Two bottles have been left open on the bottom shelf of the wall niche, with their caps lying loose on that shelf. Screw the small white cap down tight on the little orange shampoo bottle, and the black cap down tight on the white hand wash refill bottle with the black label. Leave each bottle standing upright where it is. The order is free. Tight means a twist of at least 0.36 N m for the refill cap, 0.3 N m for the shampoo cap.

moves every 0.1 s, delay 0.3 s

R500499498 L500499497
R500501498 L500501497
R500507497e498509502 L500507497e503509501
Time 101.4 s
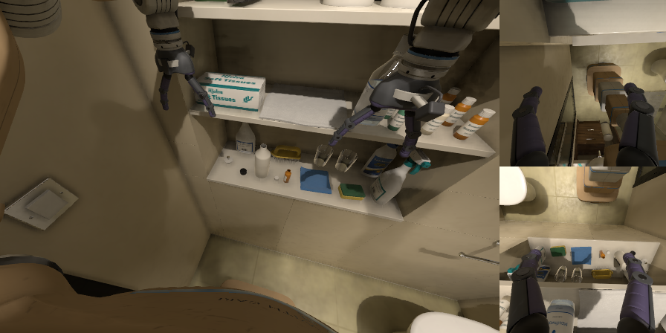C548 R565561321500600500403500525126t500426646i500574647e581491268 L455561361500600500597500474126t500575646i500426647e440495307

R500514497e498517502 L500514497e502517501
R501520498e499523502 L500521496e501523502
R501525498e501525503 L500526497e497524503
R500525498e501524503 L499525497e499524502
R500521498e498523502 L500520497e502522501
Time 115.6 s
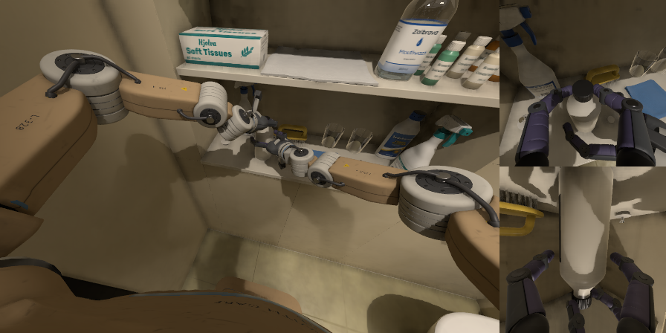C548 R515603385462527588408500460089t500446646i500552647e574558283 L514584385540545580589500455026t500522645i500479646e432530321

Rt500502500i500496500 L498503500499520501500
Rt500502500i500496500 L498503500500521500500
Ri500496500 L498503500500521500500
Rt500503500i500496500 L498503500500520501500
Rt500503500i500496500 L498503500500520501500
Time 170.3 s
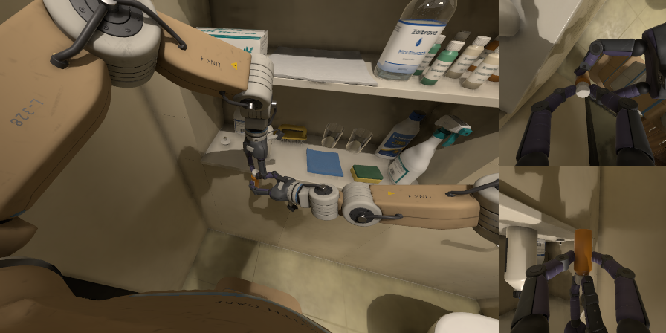C548 R505614338434544561432499427019t500482645i500518646e598555277 L504604338501600498545498411017t500517646i500484646e460509310

Lt500507500i500492500
hold
hold
hold
L499499499500489500500
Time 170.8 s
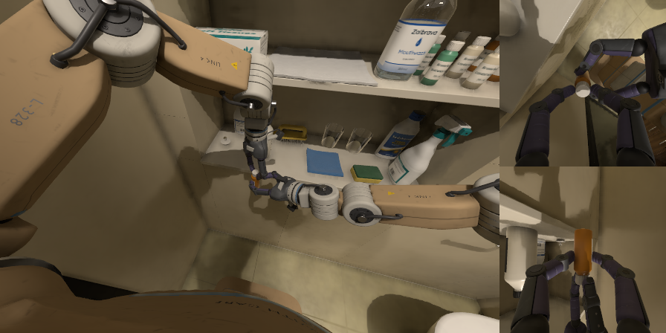C548 R506614338434544561432499427019t500482645i500518646e598555277 L504604338501600498545498411025t500522646i500480646e460509310

L499499499500468500500
L500499499500452500500
L499499499499445500500
L499499499499446501500
L499499498499446501500
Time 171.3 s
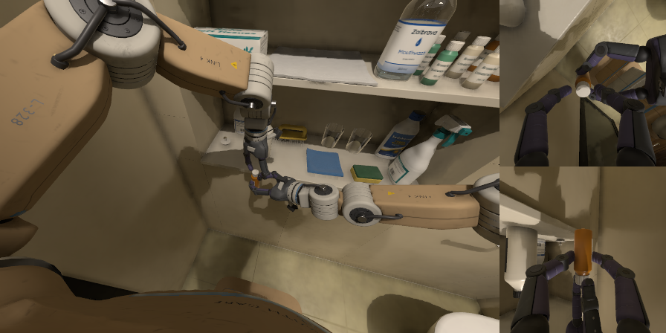C548 R505614338434544561432499427019t500482645i500518646e598555277 L504604339502600498562498421034t500526646i500475646e459510310

L499499498499446501500
L499499498499446501500
L499499498499446501500
L499499498499445501500e503506501
L499499499499445501500e502503500
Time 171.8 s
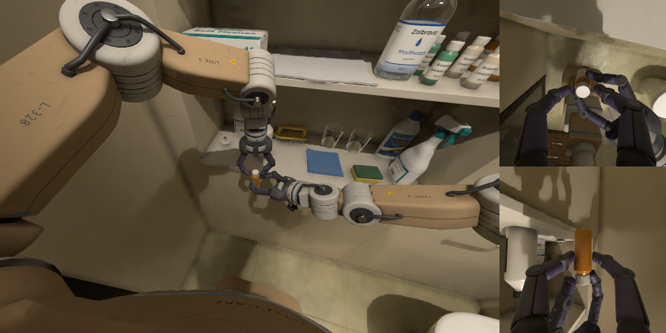C548 R505614338434544561432499427019t500482645i500518646e598555277 L504604339502600498600498508035t500526646i500475646e457516313

L500498499500445501500e502500499
L499499498500450501500
Rt500531484i500453466 L499499498499461500500e503500499
L499499499499474500500
L499498499500488500500
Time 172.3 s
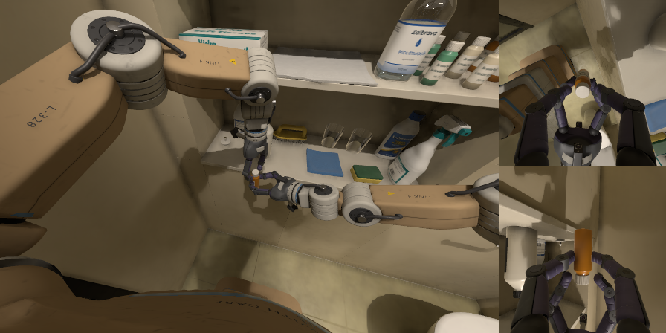C548 R506614338434544561432499427019t500482645i500518646e598555277 L504604339502600499549500587035t500526646i500475646e457519314

hold
hold
hold
hold
L500499499t500495500i500505500
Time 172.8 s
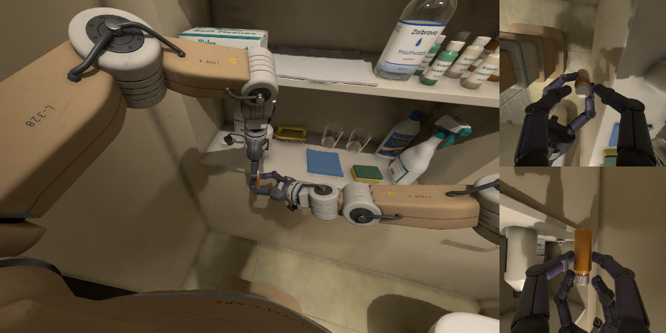C548 R505614338434544561432499427019t500482645i500518646e598555277 L504604339502600499511501599035t500526646i500475646e457518314

hold
L500499498t500495500
Lt500495500i500505500
Lt500495500i500505500
Lt500495500i500505500
Lt500499500i500501500
Lt500488495i500519492
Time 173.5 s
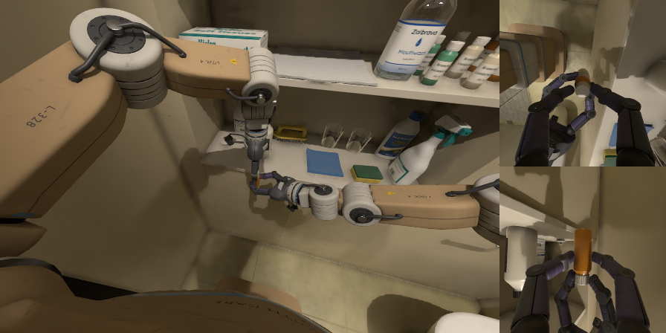C548 R506614338434544561432499427019t500482645i500518646e598555277 L505604339502600499512501599024t500520646i500480646e457518314

Lt500476487i500536480
Lt500467480i500545468
L499499499500502500500i500544470
L499498499500511500500t500473486i500538477
L499498498500523500500t500479490i500531484
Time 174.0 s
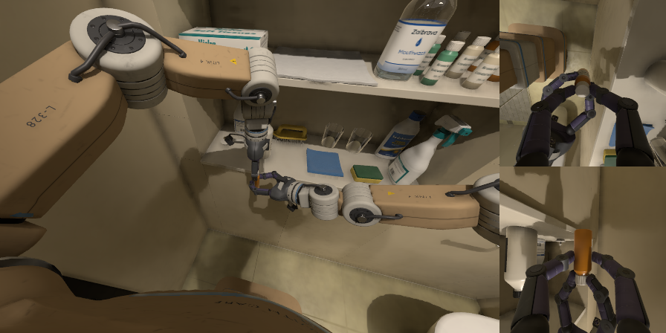C548 R505614338434544561432499427019t500482645i500518646e598555277 L505604339502600499512501599016t500516646i500484646e457518314

L499498498501535500500t500485494i500523490
L499499499501542499500t500486495i500522491
L499499499501545499500t500484493i500524489
L499499499501546499500t500480490i500529485
L499498498501546499500t500476488i500533482e504489494
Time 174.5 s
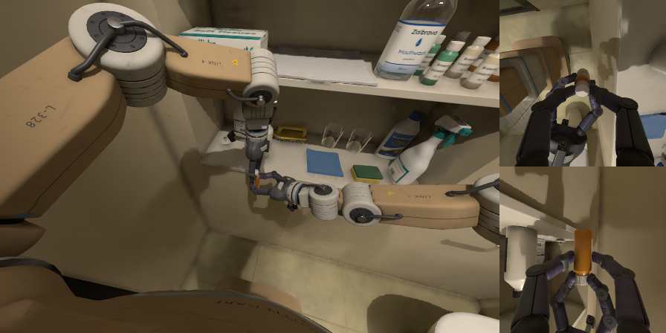C548 R505614338434544561432500427019t500482645i500518646e598555277 L505604339501600498541501591015t500516645i500484646e458517313

L499498498501545499500t500474486i500537478
L499498499501539499500t500471484i500541474e503497498
L499498499501531499500t500469481i500544469
L499499500501523499500t500471484i500542473
L499499499500516500500t500477488i500535480
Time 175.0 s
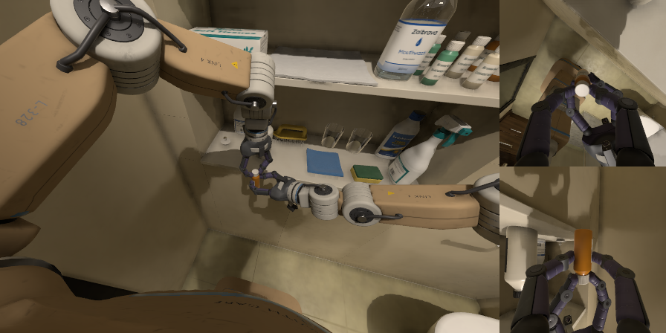C548 R505614338434544561431499427019t500482645i500518646e598555277 L505604338502600498594499533015t500515645i500484646e459512311

L499498499500513500500t500483493i500528487e502503500
L499498499501512500500t500487495i500523490
L499498499501512500500t500485493i500525488
L499498499500512500500t500480491i500530485
L499498498500512499500t500477488i500534481
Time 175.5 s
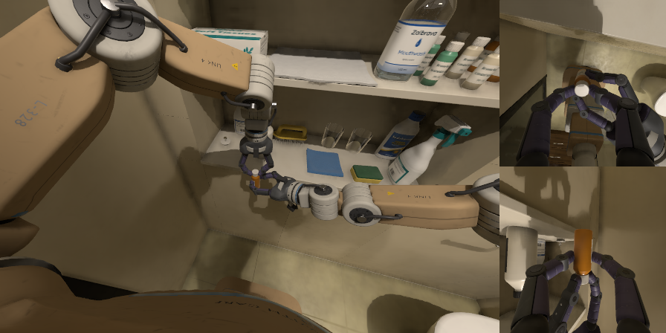C548 R506614338434544561431499427019t500482645i500518646e598555277 L504605339502600498600498494015t500515645i500484646e459511311

L499499498500512499500t500474486i500538477e500504502
L499499498500512500500t500471484i500541473
L499499498500512500500t500469481i500545469e501505502
L499498499501513500500
L499498499501513500500t500469482
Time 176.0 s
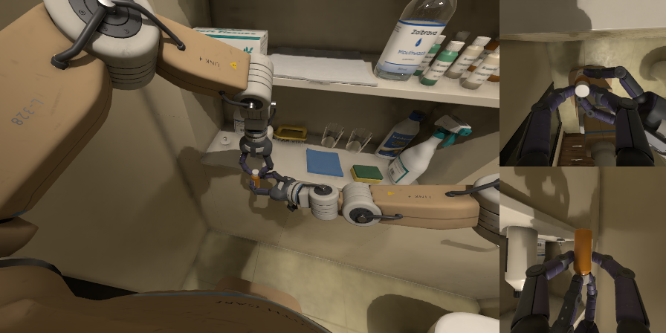C548 R505614338434544562431499427019t500482645i500518646e598555277 L504605338502600499596498473015t500515645i500484646e459511311

L499498498500512500500
L499498498500512499500
L499498499500510499500
L499498499500507500500
L499498498500505500500e502505501
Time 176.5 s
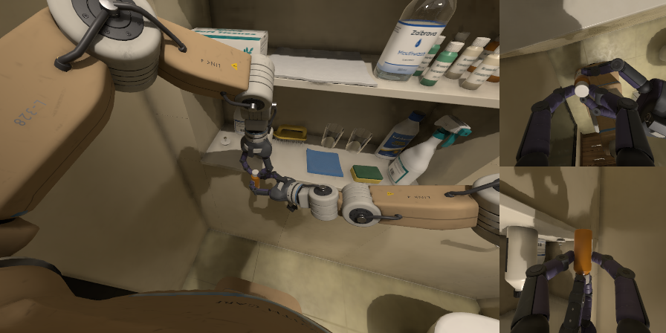C548 R505614338435544562431499428019t500482645i500518646e598555277 L504605338501600499588498453014t500515645i500484646e459511311

L499498498500505500500e500506502
L499498499500505500500
L500498500501505500500
R499499498 L500498499501507500500
L500498499501510499500
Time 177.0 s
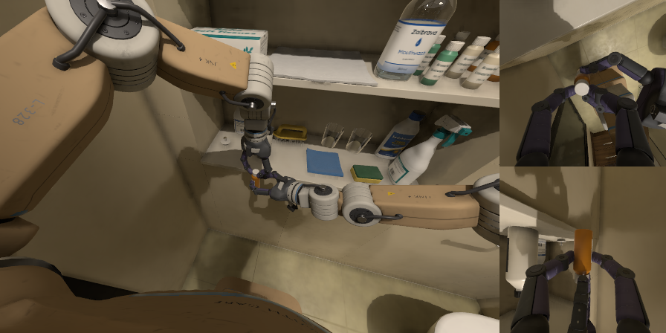C548 R506614338435544562431499428019t500482645i500518646e598555277 L504604338502600498582498443013t500514645i500484646e458511311

L499498499500512499500
L499498500500512500500
L500498500500510500500
R497499497501499500500t500536481i500459473 L501498500501506499500t500478487i500531478
Rt500537480i500461474 L500498500501504499500
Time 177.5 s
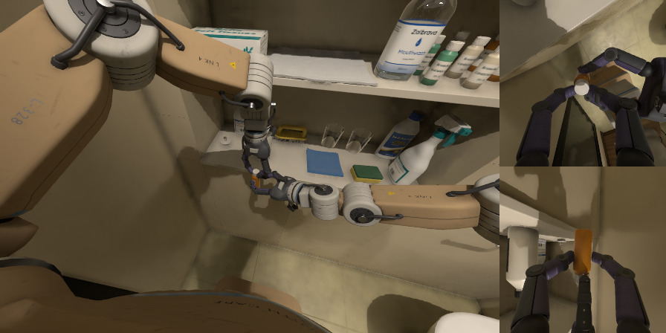C548 R506614338435544562431499428019t500481645i500518646e598555277 L504604338502600498573498432013t500514645i500485646e458510311

L500498500500504500500t500506505i500494506
L500498500500504500500t500504504i500494506
L500499500501505500500t500502503i500495505
L500499500501507499500t500498501i500492503
Ri500461475 L500499500500510499500t500496500
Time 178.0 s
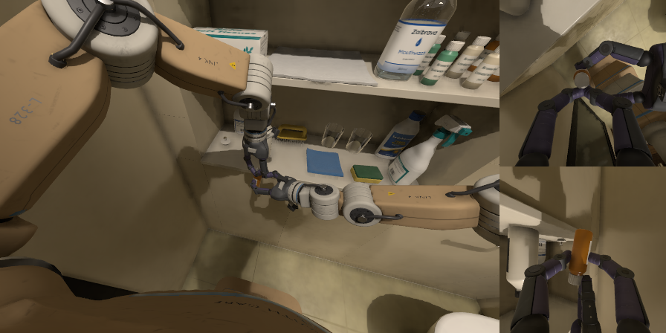C548 R506614338435544562431499428019t500477647i500513643e598555277 L504604338501600498564498423000t500506643i500498641e459510310

L500499500500511499500t500493497i500506498
L500499500501510500500t500482490i500524487
Lt500472480i500538472
Lt500469478i500540468
Rt500538479i500461476 Li500537470
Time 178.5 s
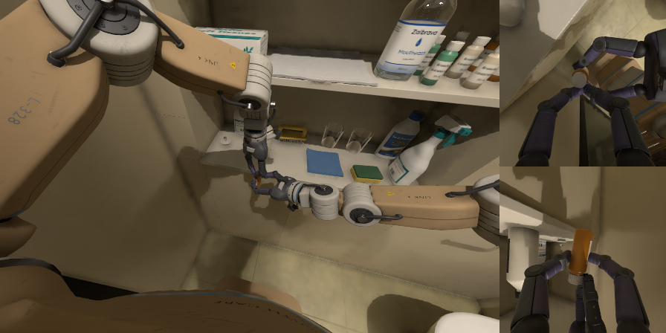C548 R506614338435544562431499428019t500477647i500513643e598555277 L504604338502600498553497415000t500508646i500495644e459509310

R499499499500500500500 L499499499
hold
hold
R499498498
hold
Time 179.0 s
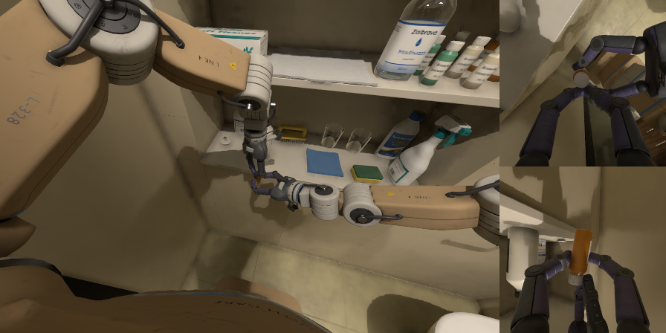C548 R506614338434544562431499428019t500478647i500514644e598555277 L504604338501600499548498412000t500506645i500499643e459508309

Lt500472481i500534473
Lt500486490i500518487
Lt500510499i500488501
Lt500523501i500470504
Lt500522501i500469505
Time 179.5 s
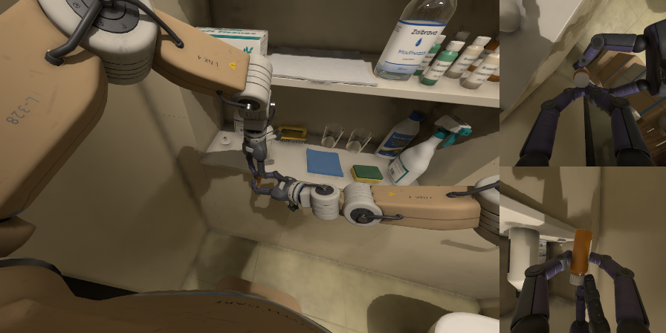C548 R506614338434544562431499428019t500478647i500514644e599555277 L504604338501600499548498412000t500507645i500500643e459508309

Li500471504
Li500485501
Ri500456471 L499499498i500496500
L499499499500497500500
L501499500500488500500e502510504
